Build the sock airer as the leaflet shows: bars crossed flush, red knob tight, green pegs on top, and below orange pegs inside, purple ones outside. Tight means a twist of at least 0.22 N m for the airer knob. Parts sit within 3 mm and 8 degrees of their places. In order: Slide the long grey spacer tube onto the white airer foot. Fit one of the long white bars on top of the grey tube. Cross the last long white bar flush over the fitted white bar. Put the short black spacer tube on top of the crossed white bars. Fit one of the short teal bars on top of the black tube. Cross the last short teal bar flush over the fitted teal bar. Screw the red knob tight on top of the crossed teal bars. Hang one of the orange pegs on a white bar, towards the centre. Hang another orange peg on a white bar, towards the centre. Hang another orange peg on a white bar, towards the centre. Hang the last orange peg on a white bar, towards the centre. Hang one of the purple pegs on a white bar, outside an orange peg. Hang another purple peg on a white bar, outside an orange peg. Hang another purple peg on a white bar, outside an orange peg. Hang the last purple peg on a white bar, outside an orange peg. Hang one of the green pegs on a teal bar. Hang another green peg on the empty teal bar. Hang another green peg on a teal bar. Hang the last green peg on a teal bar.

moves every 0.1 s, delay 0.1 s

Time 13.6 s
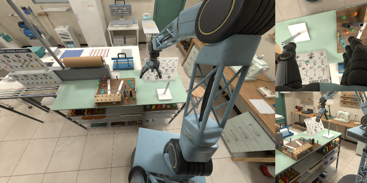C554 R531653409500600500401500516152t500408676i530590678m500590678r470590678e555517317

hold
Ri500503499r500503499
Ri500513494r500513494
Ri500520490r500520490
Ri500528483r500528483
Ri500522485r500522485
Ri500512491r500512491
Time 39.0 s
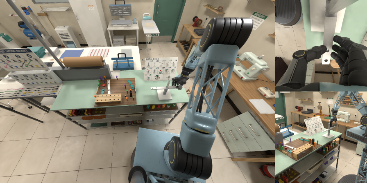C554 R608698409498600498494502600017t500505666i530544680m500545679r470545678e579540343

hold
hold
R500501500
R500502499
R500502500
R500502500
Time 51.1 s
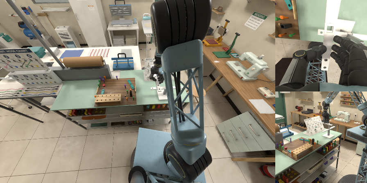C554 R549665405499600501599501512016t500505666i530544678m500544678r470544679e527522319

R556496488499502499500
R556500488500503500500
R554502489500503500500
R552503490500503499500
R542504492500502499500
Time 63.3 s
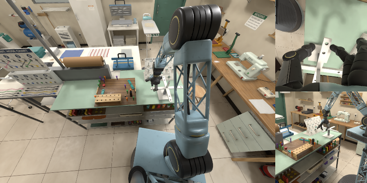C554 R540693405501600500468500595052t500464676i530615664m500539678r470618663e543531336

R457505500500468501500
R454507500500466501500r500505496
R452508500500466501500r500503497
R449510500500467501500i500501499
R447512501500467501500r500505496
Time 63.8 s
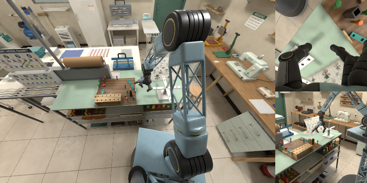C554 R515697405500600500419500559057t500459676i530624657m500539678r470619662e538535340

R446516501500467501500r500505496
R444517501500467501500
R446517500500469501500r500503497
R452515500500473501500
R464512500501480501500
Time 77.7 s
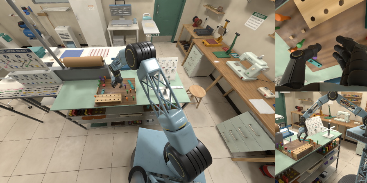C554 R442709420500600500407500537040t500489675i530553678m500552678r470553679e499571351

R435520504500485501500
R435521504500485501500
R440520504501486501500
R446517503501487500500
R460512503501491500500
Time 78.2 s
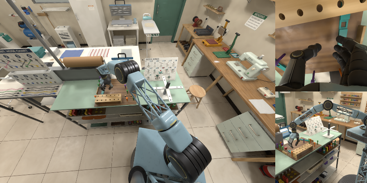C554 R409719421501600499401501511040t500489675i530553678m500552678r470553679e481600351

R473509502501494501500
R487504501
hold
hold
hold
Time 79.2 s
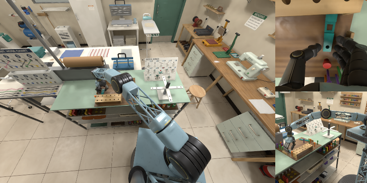C554 R399728422501600500400501502040t500489675i530553678m500552678r470553679e476615350

R500503500
hold
R501502500
Rt500512493i500502500m500488500
Rt500521487i500490500m500486500r500488500
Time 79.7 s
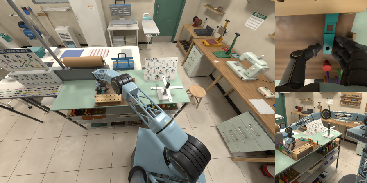C554 R398730422500600500400500502039t500489675i530553678m500552678r470552678e476615350

Ri500484499m500486500r500485499
Rt500515489m500486499
Rt500514489i500492499m500485498r500492499
Rt500517487m500484498r500492499
Rt500520485r500491499
Rm500484497r500490499
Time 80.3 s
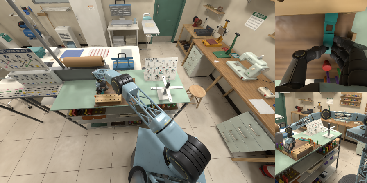C554 R398730422500600500400500502016t500505666i530545678m500544678r470543678e476615350

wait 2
R504496506503499499500t500507495m500490500
R508490512507499499500t500509493m500486499
R510484516509499499500t500512492
R510482517509499500500t500516489m500484497
R509482521508500500500t500520486m500484497
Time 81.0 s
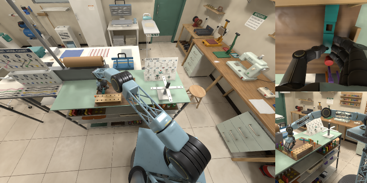C554 R401725428500600509400500501016t500503667i530543678m500542679r470541678e477606349

R510483525506502500500r501492499
R520483525504503500500
R533483522503502500500
R549481516502502500500
R558479511500503500500
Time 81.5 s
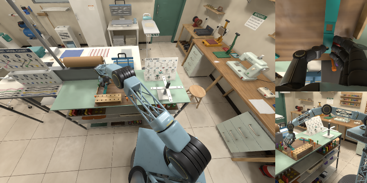C554 R412717440501598518400500504015t500504667i530543678m500543678r470541678e485594352

R563478507499507500500
R563479503498510501500
R562479499498514501500
R563479497498517501500
R563479495497519501500
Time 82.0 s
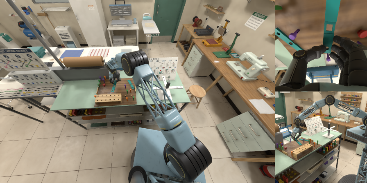C554 R444706442502599517402498521015t500504667i530543678m500543678r470541678e501571353

R563480494497520502500
R562480493497521502500
R562480493497522501500
R563480493497521501500
R563480493497521502500
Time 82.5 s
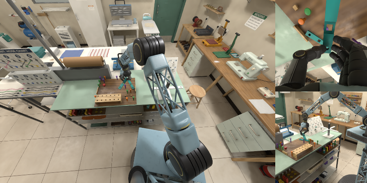C554 R477696439504599513417496555015t500504667i530543678m500543678r470541678e517553349

R563480493497521502500
R563480494497521502500
R562481494497521502500
R563480494497521502500
R563480493497521502500
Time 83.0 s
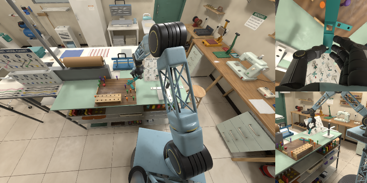C554 R510686435503600507443496582015t500504667i530543678m500543678r470541678e534541344

R563480493497521501500
R563481493497521501500
R563481493497520502500
R564482491497518502500e525488490
R564483489498515501500
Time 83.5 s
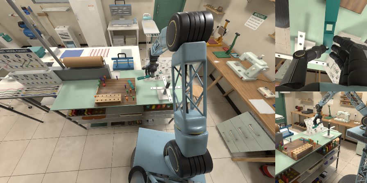C554 R543676431501600502477498597015t500504667i530543678m500543678r470541678e548534339

R562486486499511501500
R562487485499508501500
R564490483499505500500
R562491483499503500500
R557492482
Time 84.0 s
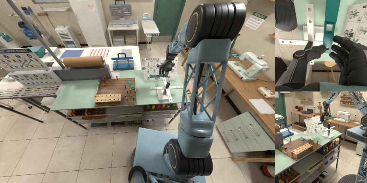C554 R576669424500600501493499600015t500504667i530543678m500543678r470541678e562528333

R551493483
R538495487
R525497492
R512498497
R504499499
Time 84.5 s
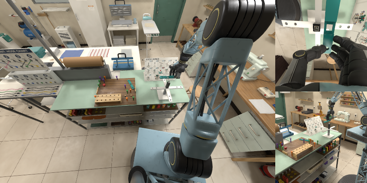C554 R596666417500600500494500600015t500504667i530543678m500543678r470541678e570526330

hold
hold
R501500491499500500500
R502501482498499500500
R502504478498498500500
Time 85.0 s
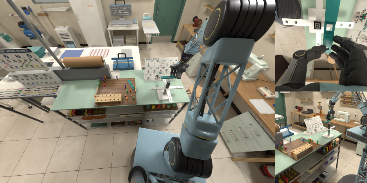C554 R597667415500600499494501600015t500504667i530543678m500543678r470541678e570525328

R501508482498499500500
R501513489
R501513496499500500500
R500509499
hold
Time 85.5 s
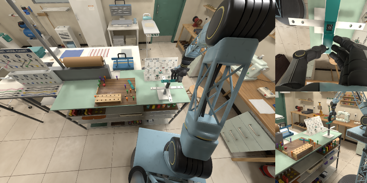C554 R598672408500600497492503600015t500504667i530543678m500543678r470541678e571526329

hold
hold
hold
R500501500
R500502500
R500503500
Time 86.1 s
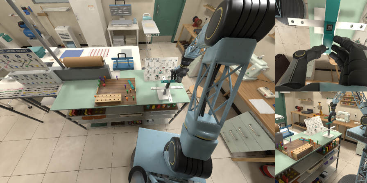C554 R598672409500600497492503600015t500504667i530543678m500543678r470541678e571526329

R500504500
R500504500
R500503500
R500503500
R500503499
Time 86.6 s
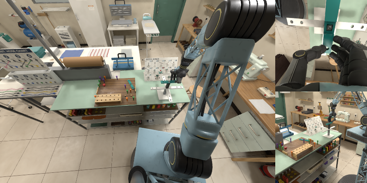C554 R597674409500600497492503600015t500504667i530543678m500543678r470541678e571527330

R500504499
R501503500
R501502500
R500501500
hold
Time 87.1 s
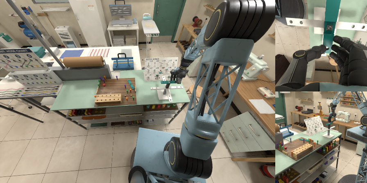C554 R598675409500600497492503600015t500504667i530544678m500543678r470542678e571527331

R500500500
hold
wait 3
Rt500481510i500513500m500512500r500514500
Rt500474511i500516500m500516500r500516500
Rt500473511i500516500m500516500r500516500
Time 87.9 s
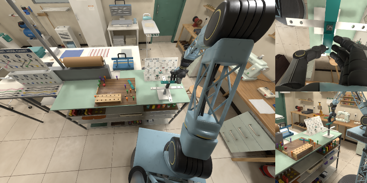C554 R598675409500600497492503600032t500494673i530552678m500550679r470550679e571527331

Rt500485506i500504500m500507500r500507500
Rt500501500i500497500m500498500r500499500
Rt500507498i500494500m500495500r500496500
Rt500508497
Rt500506498
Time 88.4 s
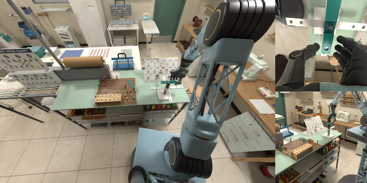C554 R598675409500600497492503600044t500486677i530554678m500554679r470554679e571527331

hold
Rt500502499
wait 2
R503503499502502500500
R505506498503503499500
R504505499
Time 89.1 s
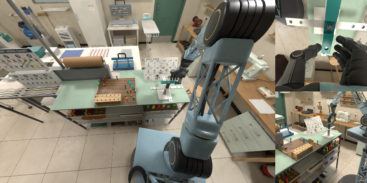C554 R598676408500600498494502600040t500489675i530553678m500553679r470553679e572527331

R502503502501500500500
R501502504501498500500
R501501503501498500500
R500500502
R499499501500499500500
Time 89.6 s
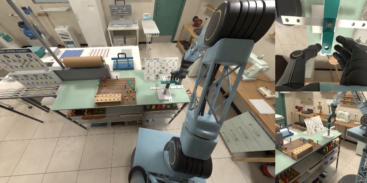C554 R599678409501600500493500600040t500489675i530553678m500553679r470553679e572528331

hold
hold
R501490497
R498479496500499500500
R484473504500491500500
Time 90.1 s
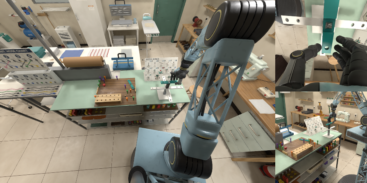C554 R599675409501600500492500600040t500489675i530553678m500553679r470553679e572525328

R467475514500482500500
R452482524500475500500
R444488528500473500500
R440496528499477500500
R440504528500484500500
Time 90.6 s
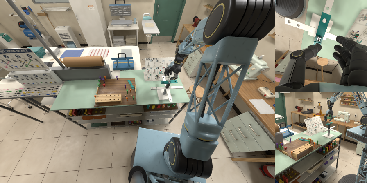C554 R578665419501600501457500590040t500489675i530553678m500553679r470553679e565525329

R442517528500488500500
R445526526500487500500
R447532525500483500500
R448533525501478501500
R449533525501475501500
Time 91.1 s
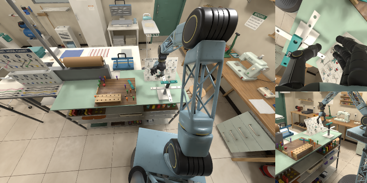C554 R549676432501600499434501575040t500489675i530553678m500553679r470553679e555537343

R449534524501474500500
R448535524501473500500
R448534525501473501500
R449534525501473501500
R449534525501473501500
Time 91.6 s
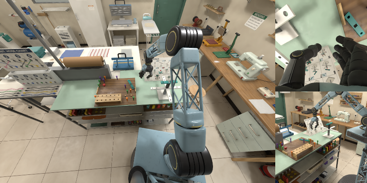C554 R522694445501600500407501535040t500489675i530553678m500553679r470553679e547557359

R448534524501472500500
R449534525501472500500
R449534525501473501500
R450534525501473501500
R453532523501475501500
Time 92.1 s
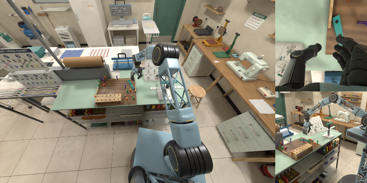C554 R495711458501600499401501486040t500489675i530553678m500553679r470553679e535584371

R458528520501478500500
R470521516501483500500
R479514510501489501500
R491506505501495501500
R497502502501498500500
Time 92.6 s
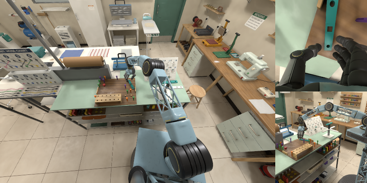C554 R478723466501600499410500457040t500489675i530553678m500553679r470553679e526605374

hold
hold
R500507500501500501500
R500514501
R500518501
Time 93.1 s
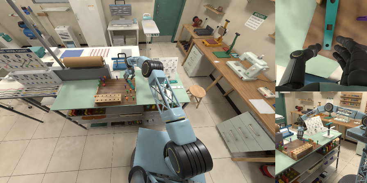C554 R477725467500600500410500455040t500489675i530553678m500553679r470553679e525606374

R499516501
R500509500
R500503500501500500500
Rm500500499r500499499
Rr500498499
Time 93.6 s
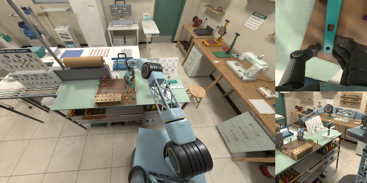C554 R477730467500600501411500455040t500489675i530553678m500553678r470553678e525609375

Rt500512493i500502500m500502499r500499499
Rt500527482i500486500m500487500r500487500
Rm500487500
Rt500517488
Ri500492500m500488500r500490500
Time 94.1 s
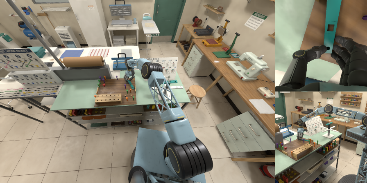C554 R477730467500600500410500455017t500507665i530548678m500547678r470545678e525610375

Ri500493500r500488500
Ri500494500m500488500
hold
hold
Ri500493500m500488499
hold
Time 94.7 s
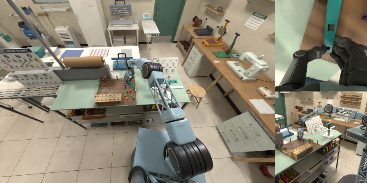C554 R476729467499600501411499455017t500506665i530547679m500546679r470544679e525609375

hold
R503492500
R506480498500503499500
R515466491500512499500
R527460483500521500500e522443492
R537459478500528500500e529437489
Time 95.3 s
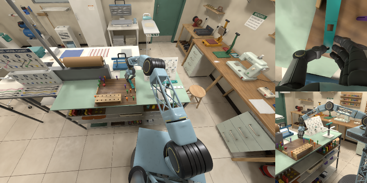C554 R483718463500600501405500470016t500505666i530545679m500545679r470543679e530594373

R542460476499532500500e528439484
R543460474499534500500e524441480
R543459473499535500500e520444477
R545459473498535500500e518447474
R545459473498535500500
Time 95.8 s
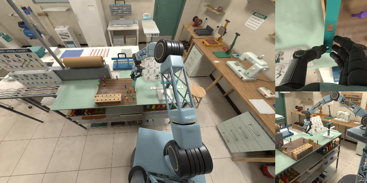C554 R505698450500600502405499530016t500505666i530545679m500545679r470543679e542562362

R544460473498535500500
R545460473498535500500
R545459473499535501500
R545459473499536501500
R544461473498536500500
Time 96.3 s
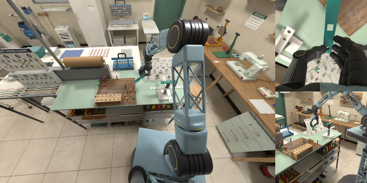C554 R528677436499600502441498581016t500505666i530545679m500545679r470542679e549539344

R543464474498535500500
R541470476498535500500
R539475476499535500500
R537482477499535500500
R534488477499535500500
